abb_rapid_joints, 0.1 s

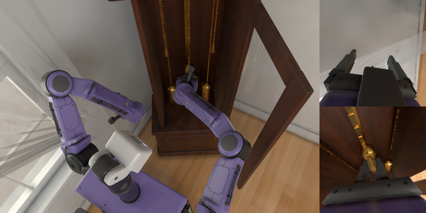R joints 106 1 65 74 38 52 70, 669 111 933, 79 28 -54, 33 -95 -1, 21. L joints 151 32 19 139 -62 -109 85, 371 362 918, 16 81 -57, -38 -48 -79, 94. Torso joints 659. Camera -5 -258 1994, 37 34 -86, 52 -85 -11
T_ROB_R: MoveAbsJ [105.9,0.5,64.6,74.3,38.2,51.6,69.9], vmax, fine, tool0;
T_ROB_R: g_MoveTo 21.1;
T_ROB_L: MoveAbsJ [151.3,32.5,19.0,139.3,-62.3,-108.5,85.0], vmax, fine, tool0;
T_ROB_L: g_MoveTo 94.0;
Set_torso [658.7];

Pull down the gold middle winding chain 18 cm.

T_ROB_R: MoveAbsJ [105.3,-1.1,64.2,71.4,40.6,51.9,67.2], vmax, fine, tool0;
T_ROB_R: g_MoveTo 44.1;
T_ROB_L: MoveAbsJ [151.4,32.7,19.0,139.3,-62.3,-108.5,84.9], vmax, fine, tool0;
